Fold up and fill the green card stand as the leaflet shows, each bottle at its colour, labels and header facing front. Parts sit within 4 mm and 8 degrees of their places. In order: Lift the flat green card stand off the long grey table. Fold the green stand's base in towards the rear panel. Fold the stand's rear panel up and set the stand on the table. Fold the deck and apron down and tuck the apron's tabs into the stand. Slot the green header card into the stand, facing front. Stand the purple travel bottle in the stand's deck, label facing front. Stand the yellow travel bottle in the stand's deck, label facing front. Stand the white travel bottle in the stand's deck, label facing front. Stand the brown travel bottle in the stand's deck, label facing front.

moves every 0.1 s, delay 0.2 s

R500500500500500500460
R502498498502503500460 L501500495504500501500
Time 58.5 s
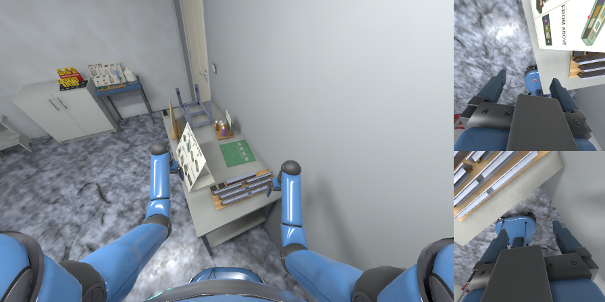C547 R568690345500600500600500499094e558654269 L427684367500600500600500498094e439645290

R506496495504508501460 L502500488509500502500
R514491490507513501500 L504499477514500502500
R522486485510517501500 L505498468519500503500
R529482478512521500460 L505498469518500503500
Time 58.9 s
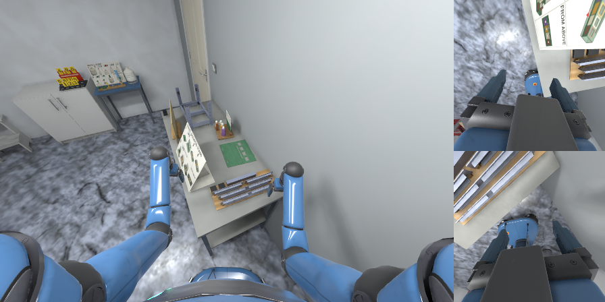C548 R570689343499600504600501490088e559654266 L427684363498600509600502498094e441648284

R536478474513524499468 L504498478514500502500
R539477473514526498500 L502499489508500501500
R540478474513526497500 L500501497503500501500
R536480478512524495500
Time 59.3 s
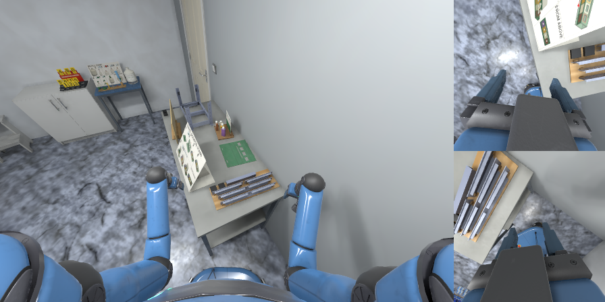C547 R584680335504597523591506459054e558657256 L429683353495594533600506499094e444656262

R529484482510520495500
R521488486507516495500 L500500501
R514492491505512496500
R507496496503507498500
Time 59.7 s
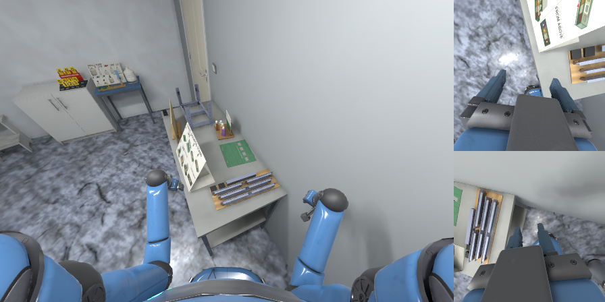C548 R598672324520591535573510432034e555658243 L429684352494594534600507499094e445657258

R503499499
hold
hold
hold
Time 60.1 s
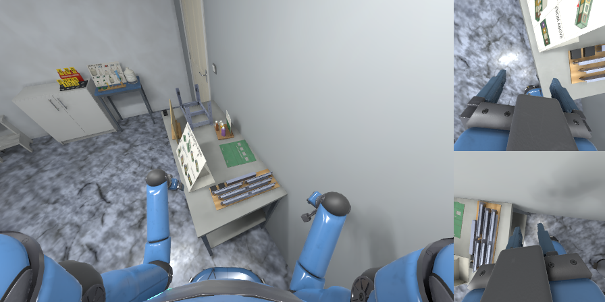C547 R601670323525589537567511426034e553658241 L429684352494594534600507500094e445657259

B500499502
B500497509
B500494518
B500490526
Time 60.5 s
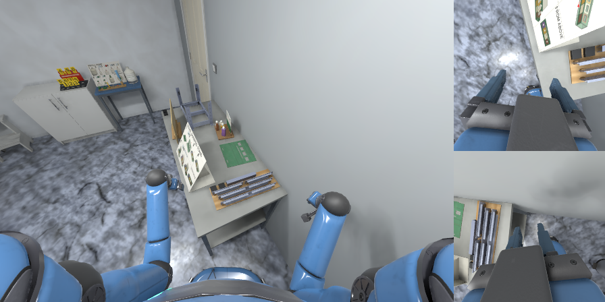C547 R601670323525590537567511426034e554658240 L429684352494594534600507500094e445657258

B500487534
B500485543
B501482550
B501480556
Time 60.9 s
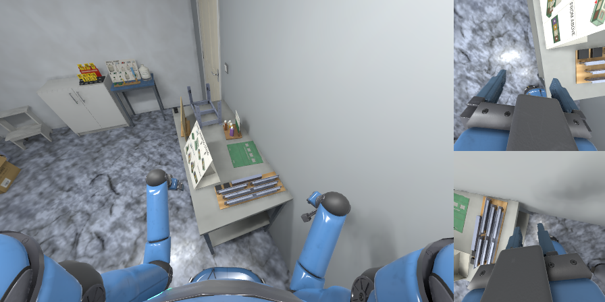C547 R601670323525590537567511426034e553658240 L429684352494594534600507500094e445657259

B501478562
R500500500 B501476567
B501474572
B501473575
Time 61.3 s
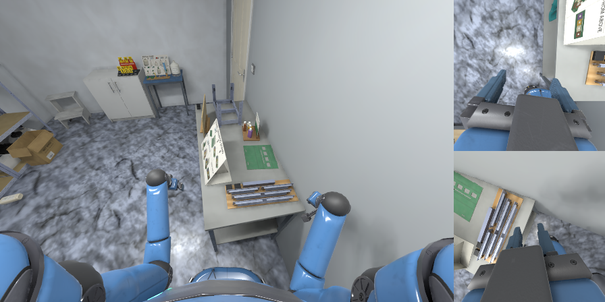C547 R601670323525590537567511426034e553658239 L429684352494594534600507500094e445657260

B501472578
B502472580
B502472581
B502471581
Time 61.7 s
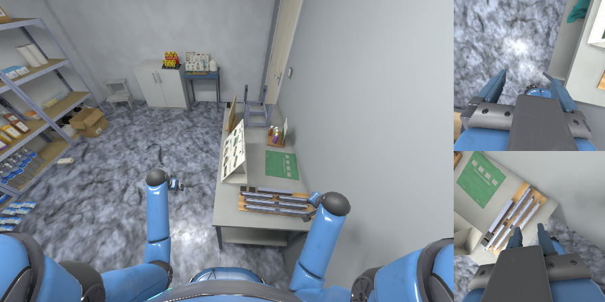C547 R601670323525590537567511426034e552658239 L429684352494594534600507499094e444657260

B501471579
B501473577
B501474574
B501475570
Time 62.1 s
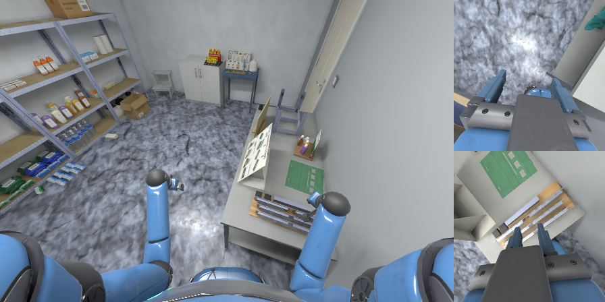C547 R601671323525590537567511426034e553658239 L429684352494594534600507499094e444657260

B501477565
B501479560
B501481553
B500483546
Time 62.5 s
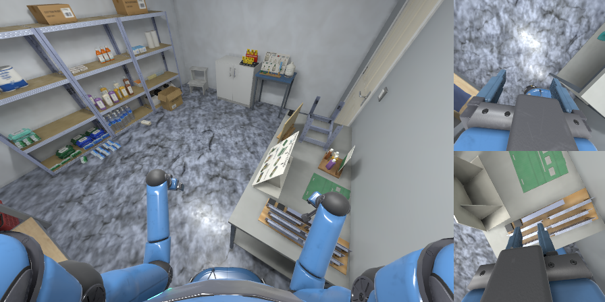C547 R601670323525590537567511426034e553658240 L429684352494594534600507499094e444657260

B500486538
B500489531
B500492523
B500495514
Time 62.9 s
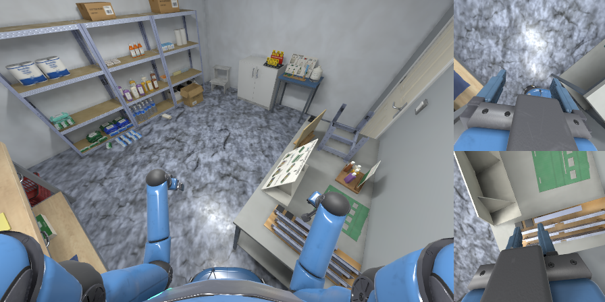C547 R601671323525590537567511426034e553658240 L429684352494594534600507499094e444657259

hold
hold
hold
hold
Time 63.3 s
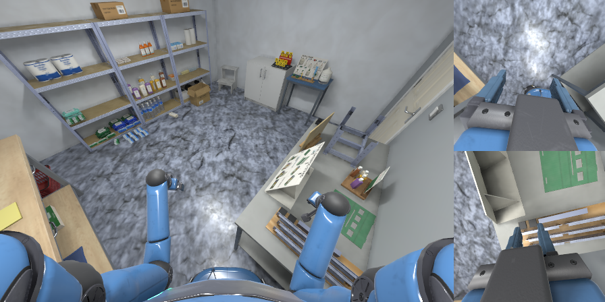C547 R601671323525590537567511426034e553658241 L429684352494594534600507499094e445657258

hold
hold
hold
R500503500e500503500 L500503500e500503500
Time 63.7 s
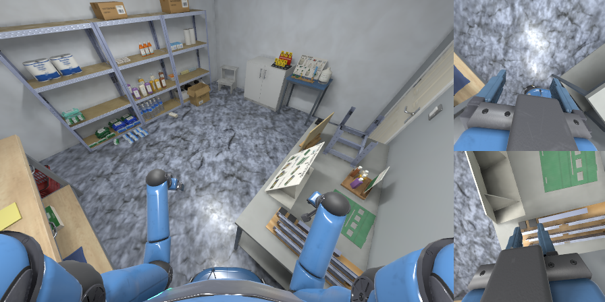C547 R601670323525590537567511426034e554658241 L429684352494594534600507500094e445657258

R500509500e500509500 L500509500e500509500
R500515500e500516500 L500515500e500516500
R500520500e500520500 L500520500e500520500
R500525500e499521498 L500525500e500521499
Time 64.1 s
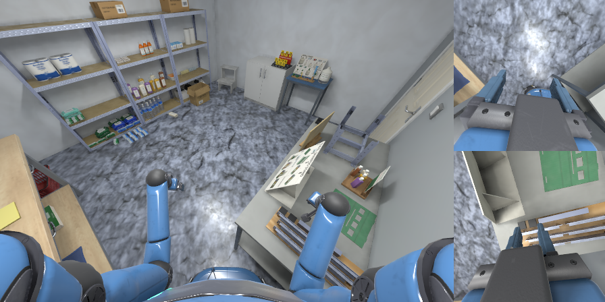C547 R601671323525590537567511426034e553657240 L429684352494594534600507500094e445656258

R500524500e499520498 L500524500e500521498
R500522500e499520499 L500522499e500520499
R500520500e500520500 L500521499e500520499
R500518500e500520501 L500519500e500520500
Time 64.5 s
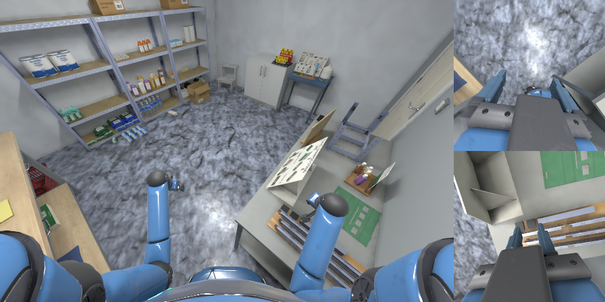C547 R601672323525590537567511426034e553656240 L429685352494594534600507500094e445656258

R500518500e500520501 L500518500e500520501
R500519500e500520500 L500519500e500520501
R500520500e500520500 L500519500e500520500
R500520500e500520500 L500520500e500520500
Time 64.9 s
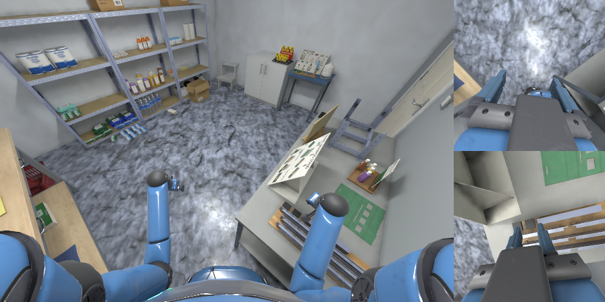C547 R601672323525590537567511426034e553656240 L429685352494594534600507500094e445656258

R500520500e500520500 L500520500e500520500
R500519499e500520500 L500519500e500520500
R500518499e500520500 L500518500e500520500
R500517500e501520501 L500517500e500520501
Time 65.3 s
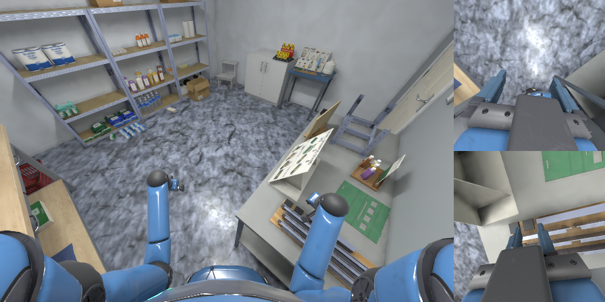C547 R601672323525590537567511426034e553656240 L429686352494594534600507500094e445656258

R500514500e502520503 L500514500e500520502
R500508500e502514503 L500508500e500513502
hold
hold
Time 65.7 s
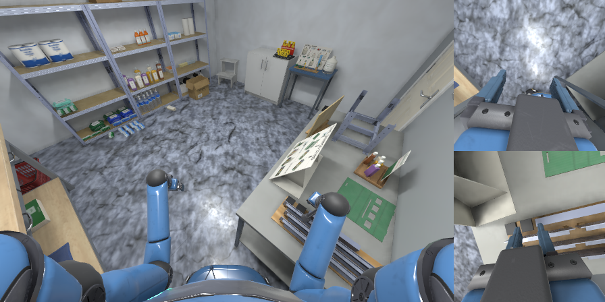C547 R601671323525590537567511426034e553657240 L429684352494594534600507500094e445656258

hold
hold
hold
R505501500499506500500
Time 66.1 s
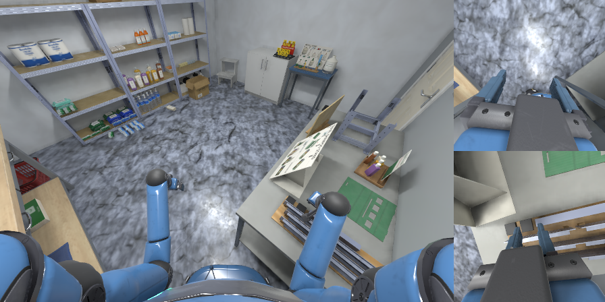C547 R601670323525590537567511426034e554658241 L429683352494594534600507500094e445657259

R512502499499512500500
R524503497499517500500
R537504496498522500500
R548506495497526501500
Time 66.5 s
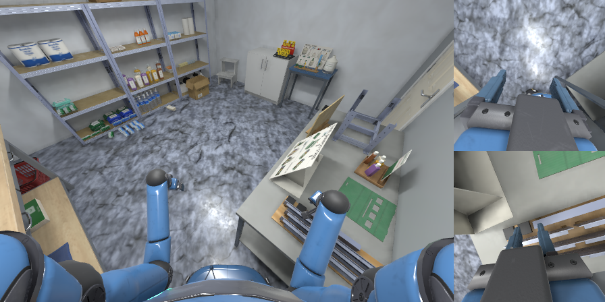C547 R605671323529590532557510419034e554658242 L429684352494594534600507500094e445657258

R555508495497528501500
R558509494498528501500 L500500500
R559509494498527501500
R558510494498527501500
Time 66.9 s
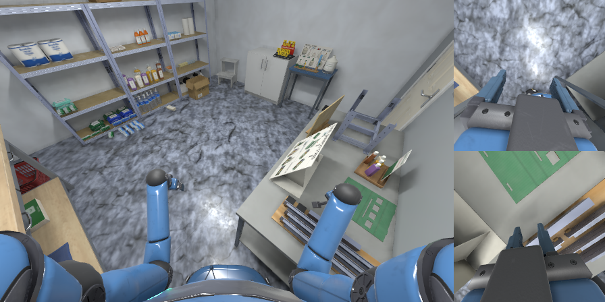C547 R627674321538591515521507402034e562657252 L429684352494594534600507499094e445657258

R557511495498527501500
R556512495498527501500
R556514495499527502500
R555516495499527502500
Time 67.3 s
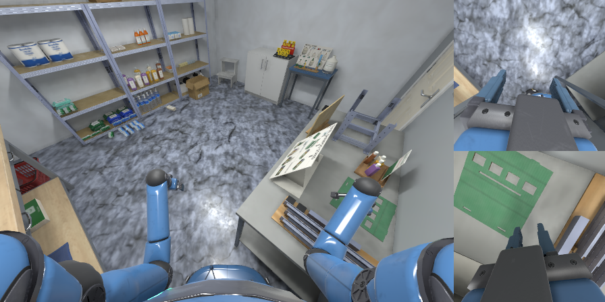C547 R652679318538593496479504402034e576652265 L429684352494594534600507499094e445657258

R551518495499527502500
R543519496500525501500
R532519497500521501500
R519517498500516501500
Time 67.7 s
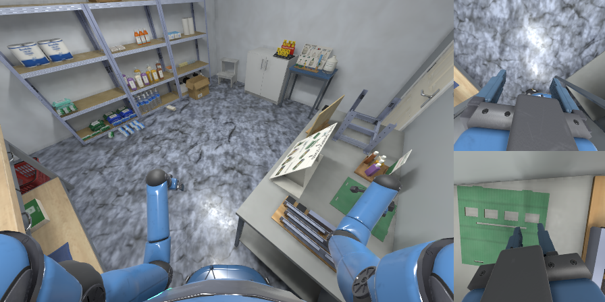C547 R676687316529594480441501419034e595642276 L429684352494594534600507499094e445657258

R510513499500511501500
R504507500501506500500
hold
R499500500500500500500
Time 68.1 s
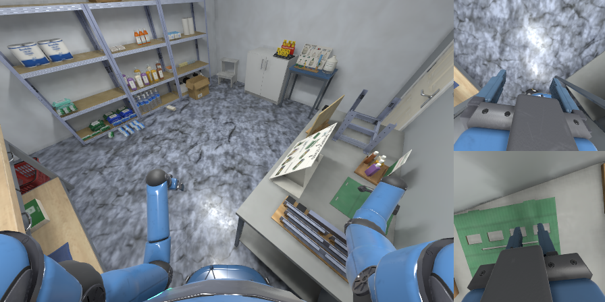C547 R683693315522594474425499434034e606631282 L429684352494594534600507500094e445657258

R499500500
hold
hold
R500507501
R499515501
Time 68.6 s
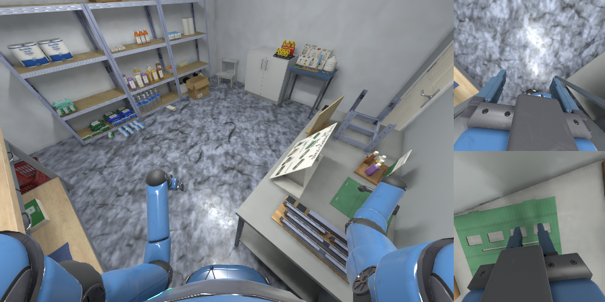C547 R683694315522594474424500434034e607630282 L429684352494594534600507500094e445657258

R499515500500499500500
R500511500
R500507500
R500503500
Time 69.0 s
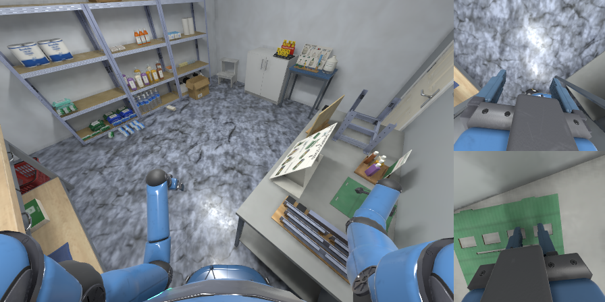C547 R683699315523594474425500434034e607629283 L429684352494594534600507500094e445657258

hold
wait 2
R500501500500500500466
hold
hold
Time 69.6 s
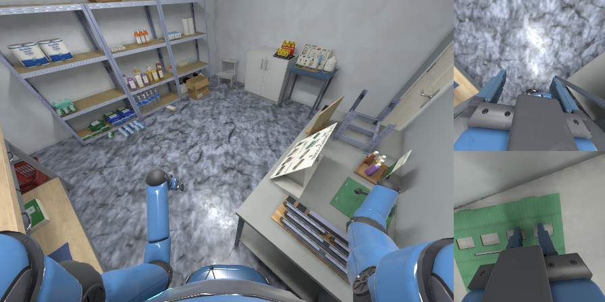C547 R683700315523594474425500434034e608629283 L429684352494594534600507500094e445657258

hold
hold
hold
R499493500
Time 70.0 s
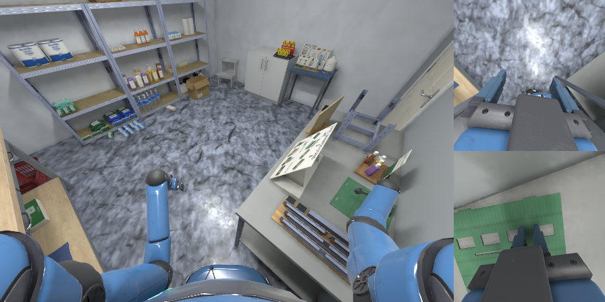C547 R683700315523594474425500434018e608629283 L429684352494594534600507500094e445657258

R498479501501500500500
R497462506502500498500
R492451512504499496500
R488446516505499494500
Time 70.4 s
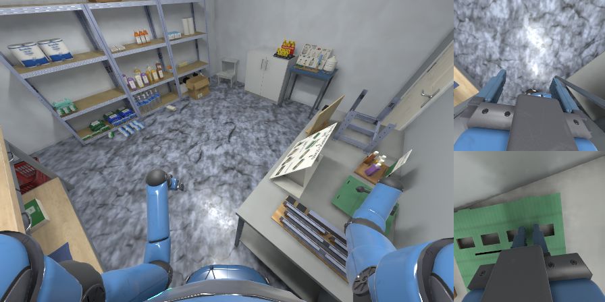C547 R683694316523594475425501434018e606630282 L429684352494594534600507500094e444657258

R485445517506499492500
R484444518506498490500
R482444517506496488500
R481444516505492487500
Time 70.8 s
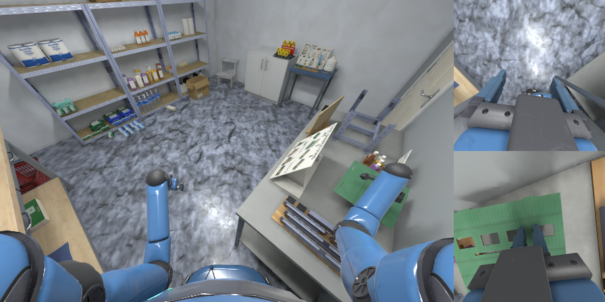C547 R677670323534593484427515433018e600636281 L429684352494594534600507500094e445657258

R479444516504489487500
R477445517503486486500
R476446517502484485500
R473448518500483484500
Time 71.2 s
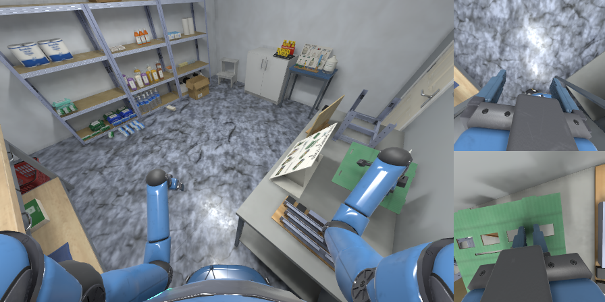C547 R668646330553585497442533426018e593639283 L429684352494594534600507500094e445657258

R470450519499482484500
R468451521499480483500
R467453523498479483500
R464455525497480483500
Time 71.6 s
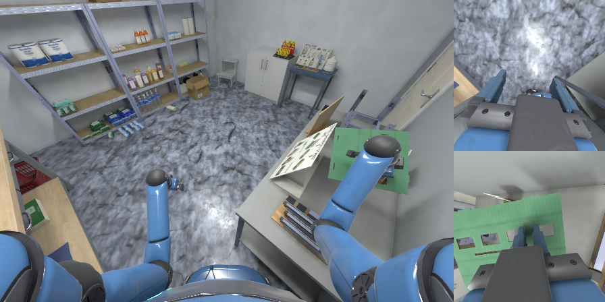C547 R656623338570570514474544414018e585641285 L429684352494594534600507500094e445657258

R462457526497480482500
R460459526496479482500
R458461527496479482500
R457462527496479481500
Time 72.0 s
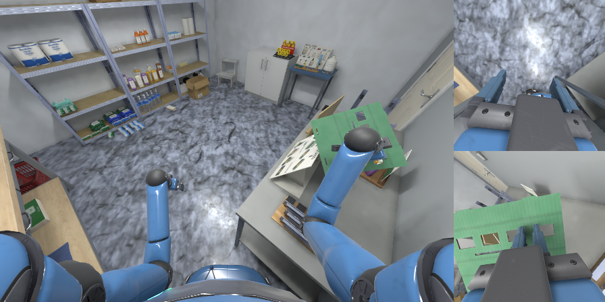C547 R639603349579551535514541410018e577641290 L429684352494594534600507500094e445657258

R455463527495479481500
R454465527495479481500 L500492503501502498460
R452467527496479481500 L501478509504505493460
R450468526496479481500 L502465515506508488460
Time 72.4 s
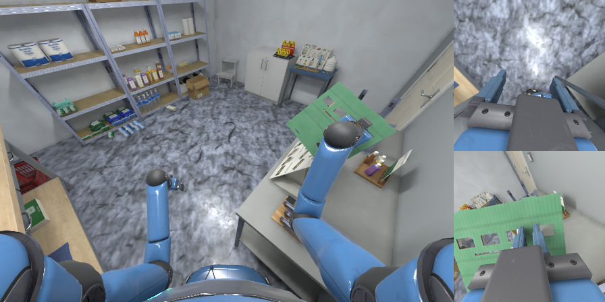C547 R619587361575532557552525418018e568641294 L429683352494594534600506499094e445657258

R448470526495478480500 L504457519508511484500
R447472526495478480500 L508452523509514479461
R446475527496478481500 L510450525509516476500
R445479528495477481500 L512450526508517475500
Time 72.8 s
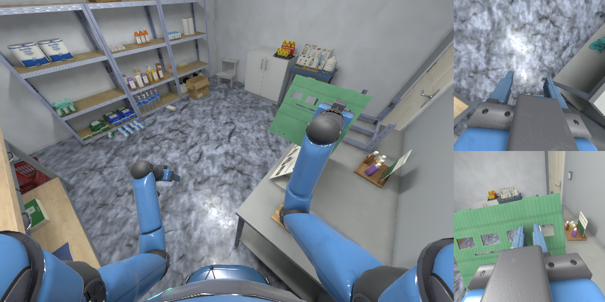C547 R597573373560516578579499439018e560638299 L431667359518589542598487485057e441655266

R444482528494476481500 L514451526507517474500
R443486529493475482500 L515451525505517473500
R442490530493474483500 L515451524503517473500
R442495530492473484500 L515449525501517472500
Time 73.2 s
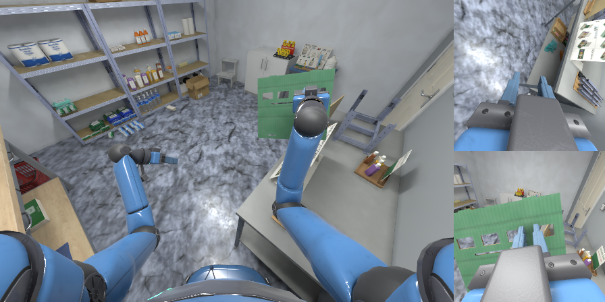C547 R572564385533510594591470471018e554634304 L436645371560568541579455459040e430648282

R443499528490472484500 L516448526500517473500
R444502526489471485500 L516448527499516474500
R444505524489471486500 L517448527497514476500
R443509522487472488500 L518449528497511481500
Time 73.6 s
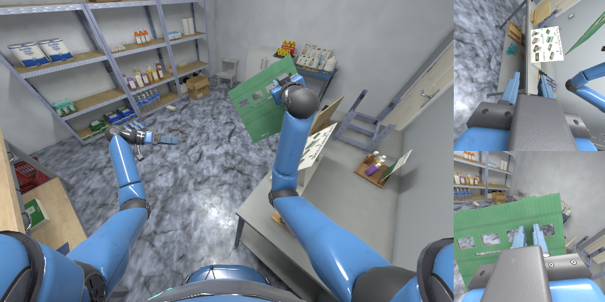C547 R546562398497519598583446513018e551627311 L443623382591536521542430442040e421634300

R443513519486474490500 L519451530498507488500
R445517516485479492500 L520454530498503495500
R446521514484485493500 L520458527
R447526511484491495500 L519467518
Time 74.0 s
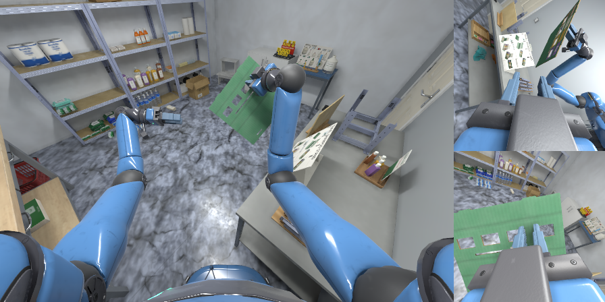C547 R521566407464540584559440553018e547615320 L451601395599513506514421441040e419614317

R448530508486496496500 L518480505
R454530505489498497500 L513491498
R464526502494497499500 L505497497500500499500
R478519500497498500500
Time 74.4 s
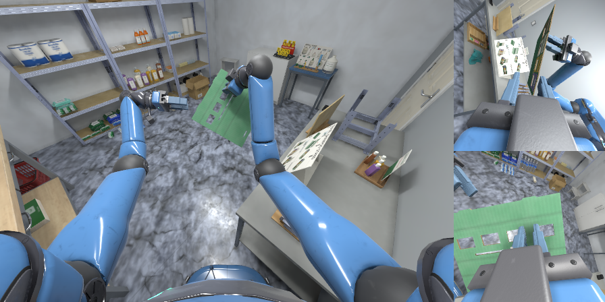C547 R497578412458559569547449572018e536605323 L459589401599514506514420442040e423603324

R492509500
hold
hold
hold
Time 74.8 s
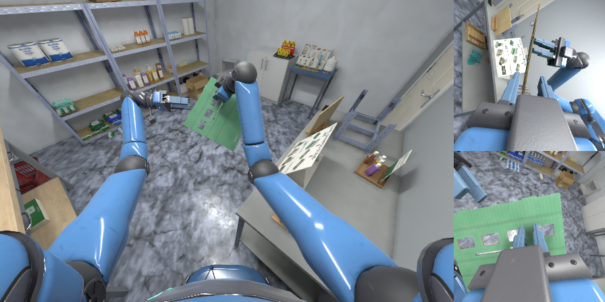C547 R489584413457562565545452575018e531605322 L460588401599513506514420442040e423604324

hold
hold
hold
L513501502
L525503504500500501500
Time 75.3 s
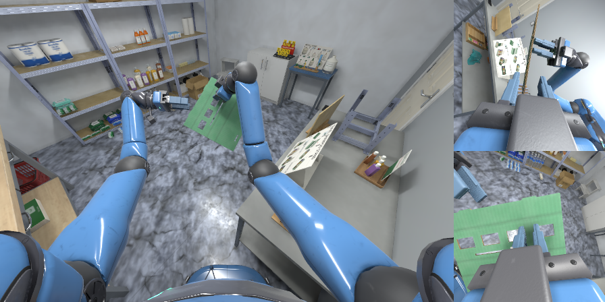C547 R489584413457562565545452575018e531606322 L460588401599513506514420442040e423604324

L529504503
L525503501500500500460
L515502500
L504500500
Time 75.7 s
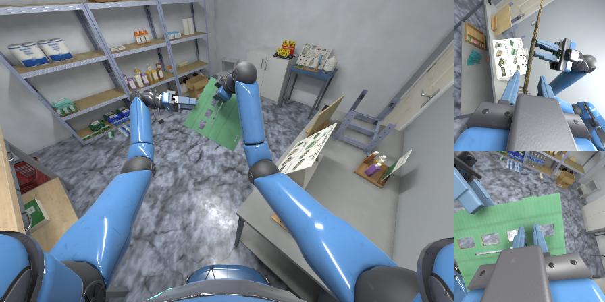C547 R489584413457562565545452575018e531606322 L469590402599514506514420442040e428606325

hold
hold
hold
hold
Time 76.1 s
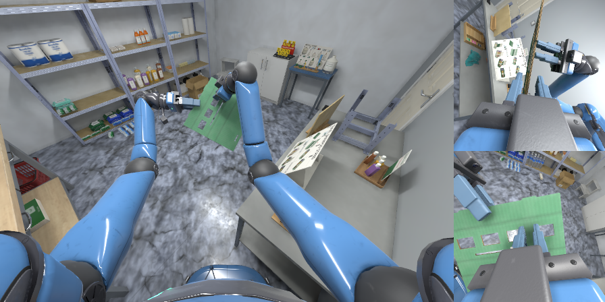C547 R489584413457562565545452575018e531606322 L472590402599513506514420442022e430607325

hold
R500500499500500500514
hold
hold
hold
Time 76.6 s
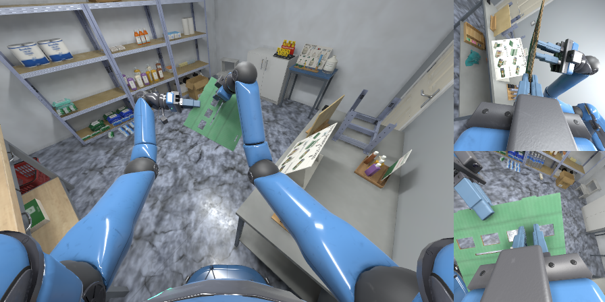C547 R489584413457562565545452575018e531606322 L472590402599513506514420442006e430607325

hold
hold
R501499499500500500518
R506496494498499503500
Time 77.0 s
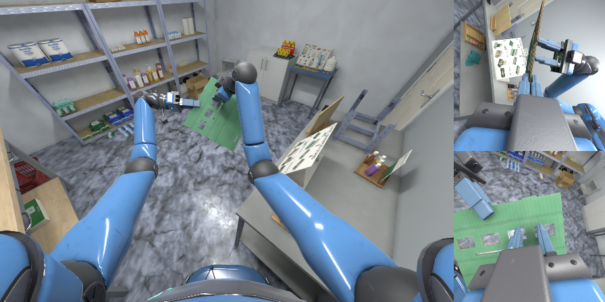C547 R489585413457562565545452575032e531606322 L472590402599513506514420442006e430607325

R512495488495499506500
R522499483491498511500
R530505479487496516500
R538509475483494519500
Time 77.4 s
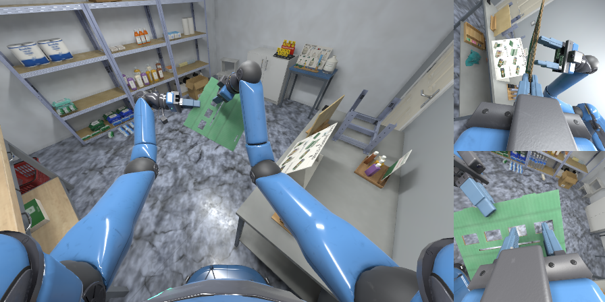C547 R492583410454563563546457577050e534606322 L472590402599513506514420442006e430607325

R541511473480493522500
R538513474479493524500
R533513476479493524500
R530514478478493524500
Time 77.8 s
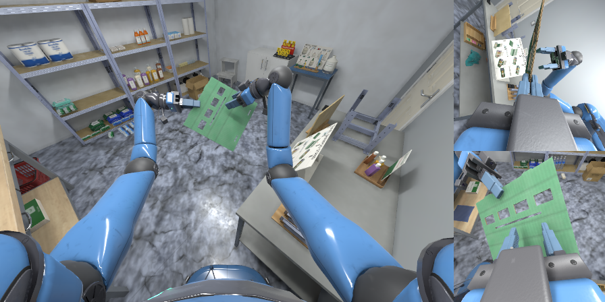C547 R507587400432560543548491587050e550612322 L472590402599513506514420442006e430607325

R529515480478493525500
R527516483479493525500
R525519486479493524500
R519523492479493524500
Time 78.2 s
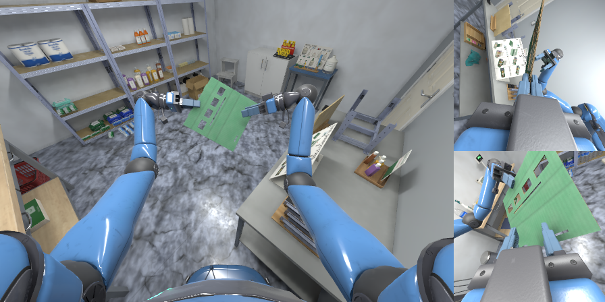C547 R521593390410540519534535587050e565619317 L472590402599513506514420442006e430607325

R512525498480493523500
R506523501483494520500
R502519503486495516500
R496514506489497511500
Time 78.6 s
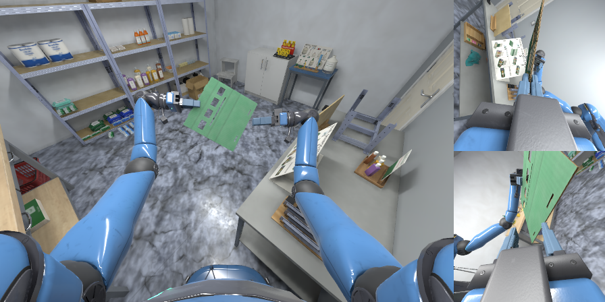C547 R529603386400508501506569573050e571624312 L472590402599513506514420442006e429607325

R489509509493498508500
R481500510496499504500
R475492510
R473487508500500500500
